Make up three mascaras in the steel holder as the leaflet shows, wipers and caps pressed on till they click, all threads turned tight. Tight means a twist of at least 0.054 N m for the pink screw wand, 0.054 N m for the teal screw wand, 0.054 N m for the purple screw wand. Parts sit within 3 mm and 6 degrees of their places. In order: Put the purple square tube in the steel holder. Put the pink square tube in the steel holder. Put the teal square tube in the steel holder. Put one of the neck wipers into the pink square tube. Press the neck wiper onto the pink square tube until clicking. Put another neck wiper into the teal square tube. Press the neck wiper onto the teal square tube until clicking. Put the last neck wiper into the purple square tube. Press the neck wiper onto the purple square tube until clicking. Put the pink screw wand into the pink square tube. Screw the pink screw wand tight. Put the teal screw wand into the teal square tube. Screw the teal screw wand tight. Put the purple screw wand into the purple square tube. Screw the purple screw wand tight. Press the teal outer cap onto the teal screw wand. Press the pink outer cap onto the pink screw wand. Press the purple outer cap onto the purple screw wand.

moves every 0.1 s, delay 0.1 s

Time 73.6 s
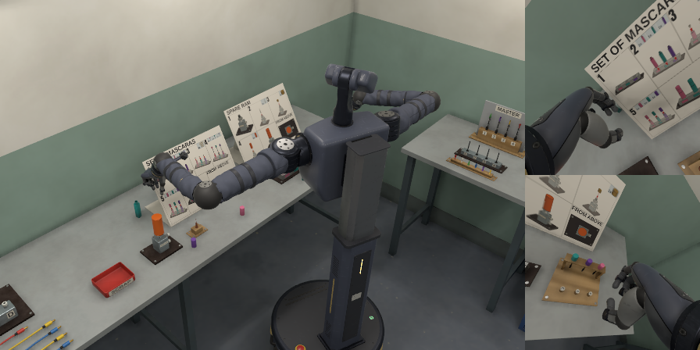C537 R592835805500600500455500589011t518529606i518565608m506543574r490540566l478539560e672771744 L386830666501600500565500424033t514477624i524430625m506429625r490460566l478461559e449771583

L448527526e468492554
L458532533e471493560
L467533532e477497560
L478531523
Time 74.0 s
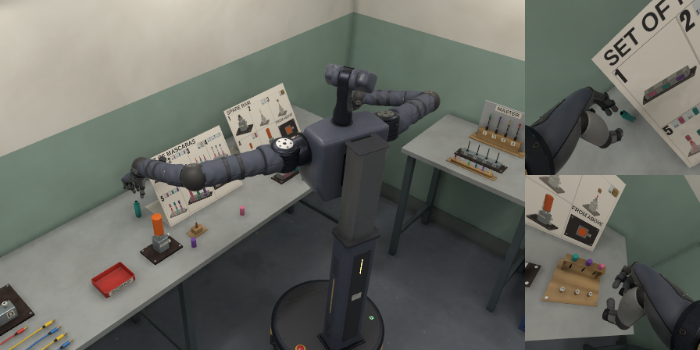C537 R592835805500600500455500589011t518529606i518565608m506543574r490540566l478539560e672771744 L365841675501600500565499424033t514477624i524430625m506429625r490460566l478461559e437768603

L488527514
L495517506
L499506502500501501500
L501501500
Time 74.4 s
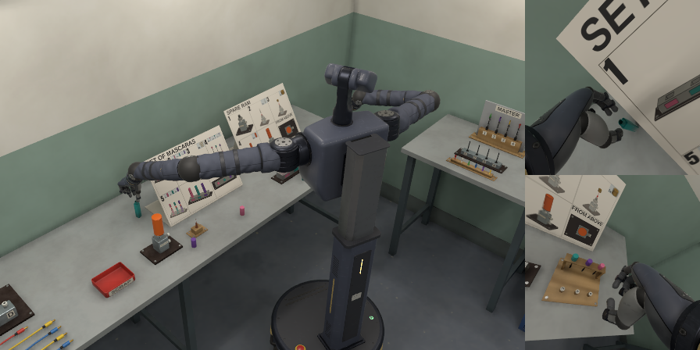C537 R592835805500600500455500589011t518529606i518565608m506543574r490540566l478539560e672771744 L360850680500600500564500424033t514477624i524430625m506429625r490460566l478461559e433770618

hold
hold
hold
L500502501500496500500
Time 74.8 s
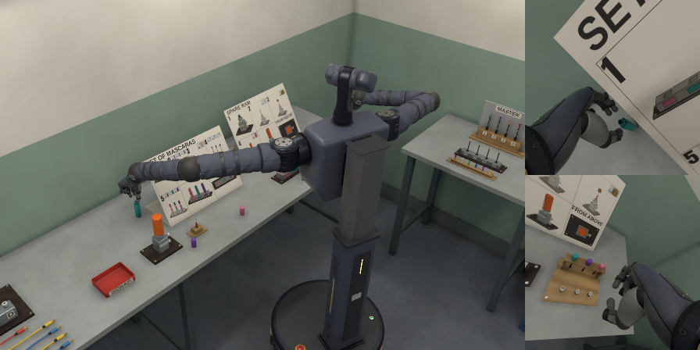C537 R592835805500600500455500589011t518529606i518565608m506543574r490540566l478539560e672771744 L360851681500600500564500423033t514477624i524430625m506429625r490460566l478461559e433770618

L501503501500492500500
L501504501500490500500
L501506500500490500500
L501515501500493500500
